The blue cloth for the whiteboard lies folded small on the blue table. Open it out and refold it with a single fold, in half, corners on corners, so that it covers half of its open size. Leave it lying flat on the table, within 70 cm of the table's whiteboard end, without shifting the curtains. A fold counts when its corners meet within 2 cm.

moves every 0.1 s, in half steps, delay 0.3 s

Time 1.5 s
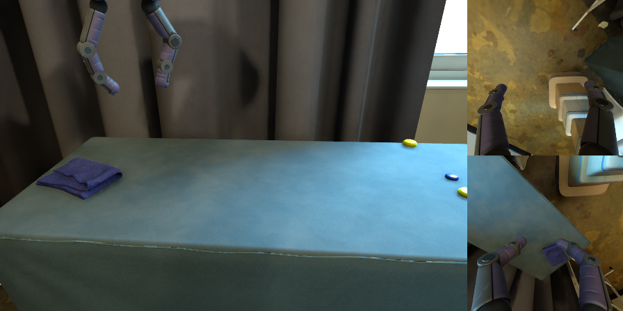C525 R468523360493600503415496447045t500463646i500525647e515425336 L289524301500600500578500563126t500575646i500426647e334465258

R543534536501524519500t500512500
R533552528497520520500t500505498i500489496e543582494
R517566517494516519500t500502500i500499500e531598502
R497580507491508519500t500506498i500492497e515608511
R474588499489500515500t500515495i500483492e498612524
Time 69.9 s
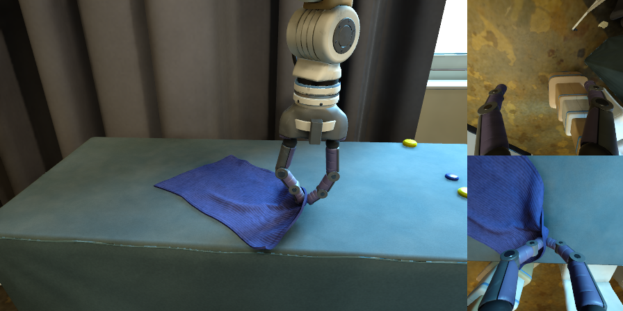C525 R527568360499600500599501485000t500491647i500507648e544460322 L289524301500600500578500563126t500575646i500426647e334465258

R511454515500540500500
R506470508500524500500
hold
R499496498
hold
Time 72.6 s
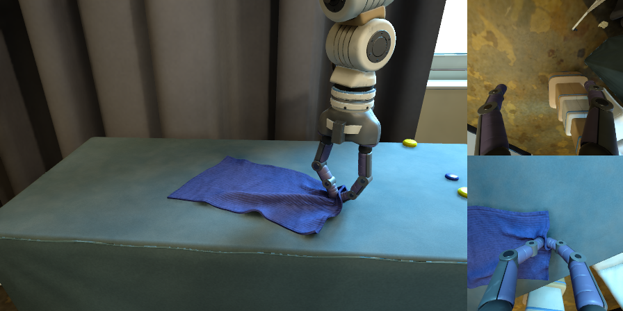C525 R542574367500600500575500434000t500491646i500507647e541464327 L289524301500600500578500563126t500575646i500426647e333465258

Rt500497500i500505500
hold
R500488497
R500472497
R499460496
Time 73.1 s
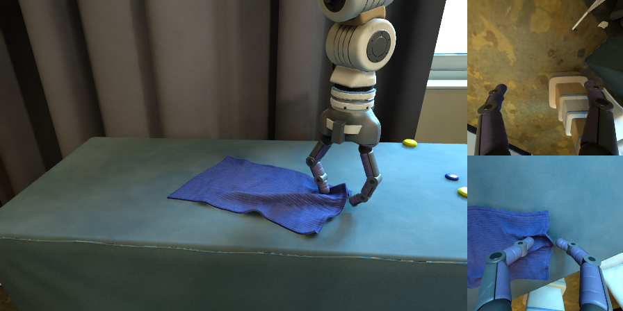C525 R542574367500600500575500434035t500474646i500526646e541464327 L289524301500600500578500563126t500575646i500426647e333465258

R499456496
R480466507
R443480524
R417492535500502500500
R409494538
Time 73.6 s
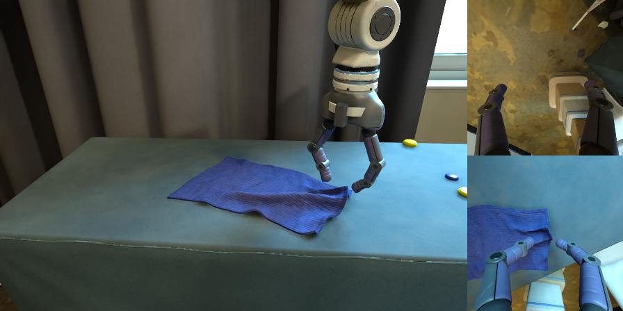C525 R542566367500600500575500434035t500474646i500525646e543461324 L289524301500600500578500563126t500575646i500426647e333465258

R411494537
R409494538500502500500
R411494537
R409494538e443522554
R410494535500502500500
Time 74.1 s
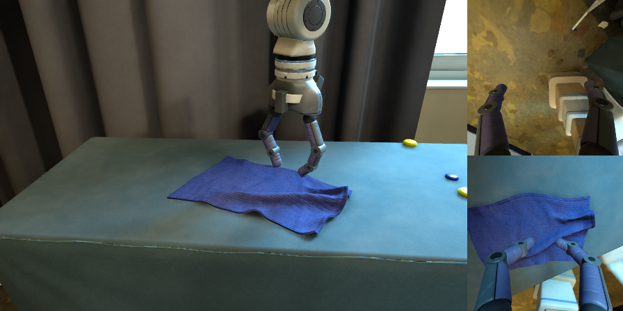C525 R521564377500600500574500433035t500474646i500525646e537465331 L289524301500600500578500563126t500575646i500426647e334465258

R412492539
R411494537
R411494537
R430494526500502500500
R465496510
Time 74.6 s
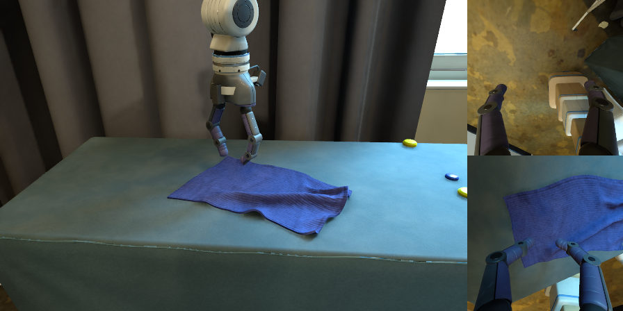C525 R497564388500600500573500432035t500474646i500525646e523471344 L289524301500600500578500563126t500575646i500426647e334465258

hold
R502496496
hold
hold
R503518493500490500500
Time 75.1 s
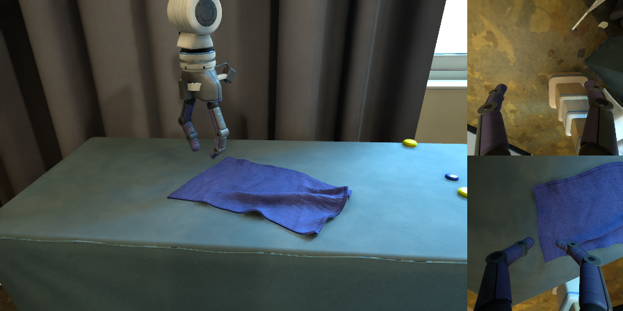C525 R485563392500600499573499431035t500474646i500525646e510474350 L289524301500600500578500563126t500575646i500426647e334465258

R506540491500480500500
R509546489499476498500
R509540489499480498500
R503532490
R501522494502496499500
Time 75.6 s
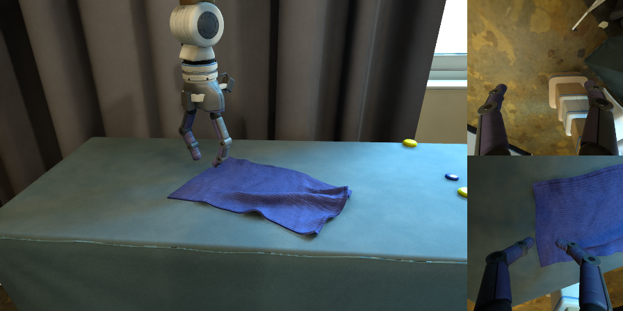C525 R486569392500600499579499438035t500474646i500525646e510475350 L289524301500600500578500563126t500575646i500426647e334465258

hold
Rt500501500
R502500496t500504499i500494499
Rt500508498i500488497
Rt500510497i500486496
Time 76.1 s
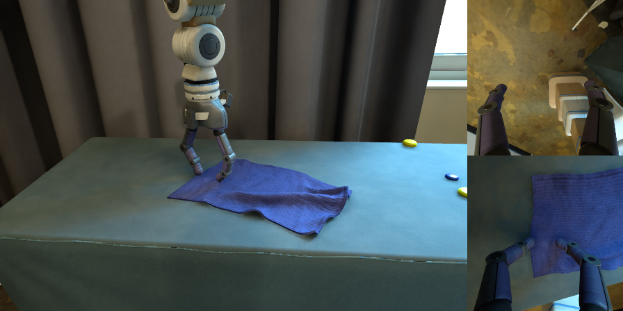C525 R487576391501600499583498445034t500474646i500525646e508479350 L289524301500600500578500563126t500575646i500426647e334465258

R497498500t500507499i500490498
R485496506502500499500t500503500i500497500
R472496515503500498500t500500501i500501502
R467496519505500496500t500499501i500502502
R468496521i500502502
R466496522504500499500t500499501i500502501
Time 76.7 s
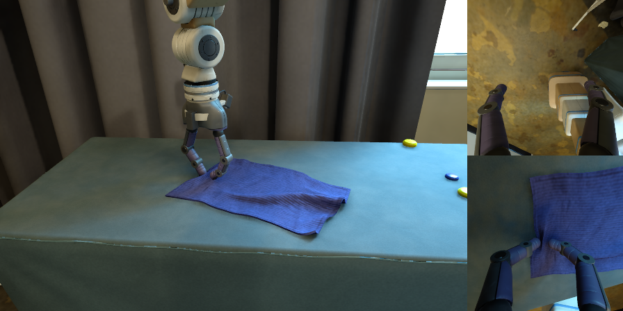C525 R486576392502600499583498444011t500484644i500512643e507479351 L289524301500600500578500563126t500575646i500426647e334465258

R466496522506500498500
R468498521505500496500t500499501
R470498519505500496500i500500501
R478498511
hold
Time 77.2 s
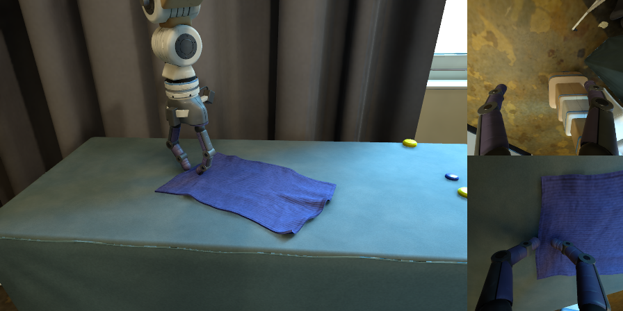C525 R477576398504600503583498444018t500483645i500517646e496481353 L289524301500600500578500563126t500575646i500426647e334465258

Rt500492500i500507500
Ri500508500
Ri500508500
Rt500496501i500508501
R503496493
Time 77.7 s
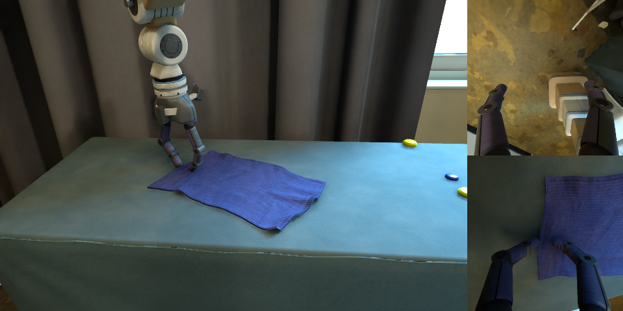C525 R473576401506600504583498444023t500481646i500520646e489481354 L289524301500600500578500563126t500575646i500426647e334465258

R503488493
R504480492498500501500t500498501
R510480490496502501500t500499500i500500501
R513486488493504500500t500501500i500497500
R514496485493504500500i500496500
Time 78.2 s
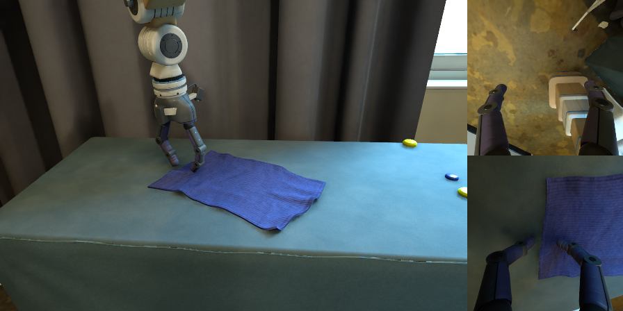C525 R473575401506600505583498444037t500474646i500528647e490481354 L289524301500600500578500563126t500575646i500426647e334465258

R511504485494502502500
R509510489
R503512493
R501508494
hold
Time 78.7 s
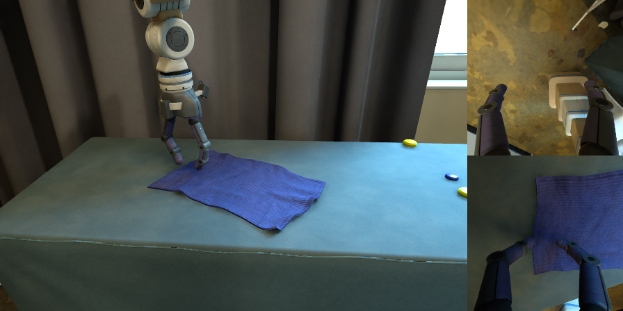C525 R476574399504600499582496443035t500474646i500526647e490480354 L289524301500600500578500563126t500575646i500426647e334465258

Rt500499500
hold
R500500493t500505500i500494499
Rt500504501i500494500
Rt500504500
Rt500505500i500495500
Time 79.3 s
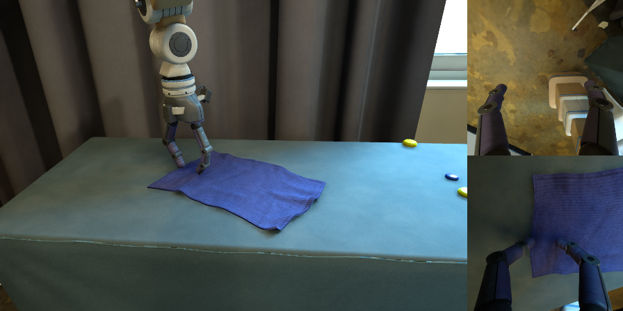C525 R476576399504600499582496443034t500475646i500525647e489481354 L289524301500600500578500563126t500575646i500426647e334465258

Rt500506500i500494500
hold
Rt500505500i500494500
Rt500506500i500494500
Rt500506500i500494500
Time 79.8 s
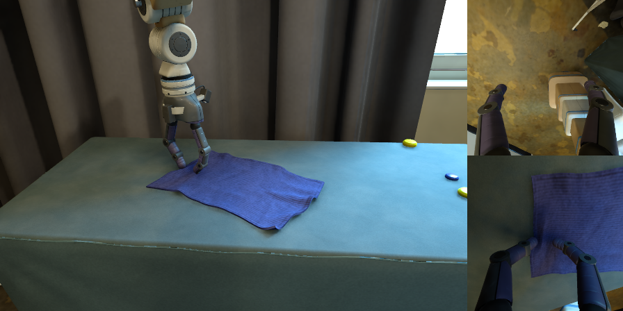C525 R476575399504600499582496442023t500480646i500519647e489481354 L289524301500600500578500563126t500575646i500426647e334465258

Rt500506500i500498499
Rt500506500
Rt500506499
Rt500506500
R501500494t500505500i500499500
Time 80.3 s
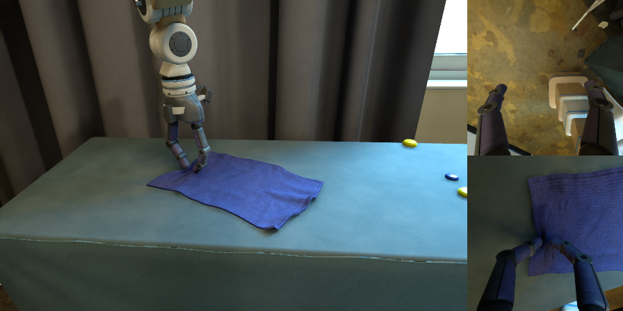C525 R477575399504600499582496442011t500488646i500515647e489481354 L289524301500600500578500563126t500575646i500426647e334465258

Rt500505500
Rt500502500
Rt500513493i500479491
Rt500524484i500463479
Rt500531477i500455468
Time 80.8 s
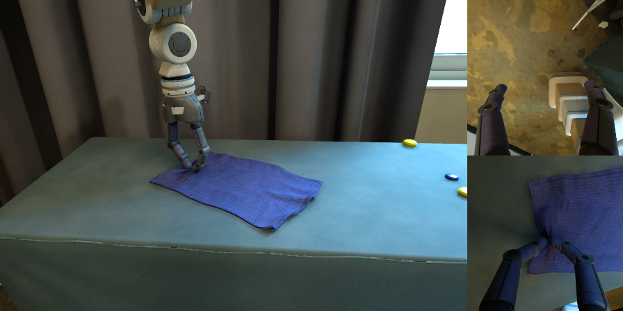C525 R476576399504600499582496443004t500496646i500516647e489481354 L289524301500600500578500563126t500575646i500426647e334465258

Rt500530478i500456469
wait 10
R501496494
R503484493
R503474490
R505468489
R505468489
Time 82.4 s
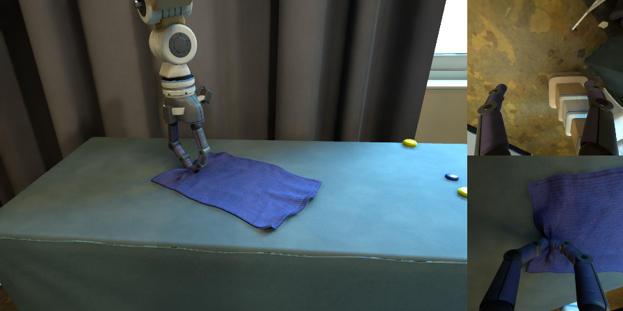C525 R476576399504600499582496443000t500498645i500514646e489481354 L289524301500600500578500563126t500575646i500426647e334465258

hold
R501490494
hold
hold
hold
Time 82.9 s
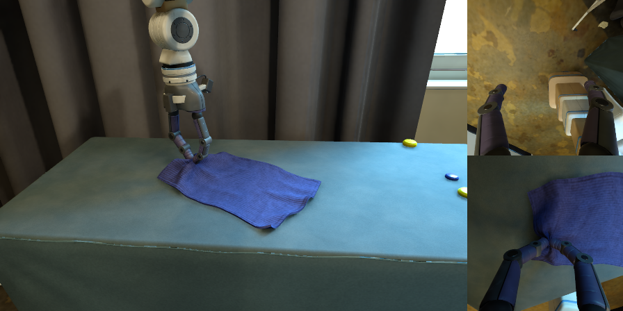C525 R477570398504600499582496443000t500498645i500514646e495478354 L289524301500600500578500563126t500575646i500426647e334465258

hold
hold
R500496493
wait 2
R504492495
R513470488502502503500
R526446479503504508500e565464490
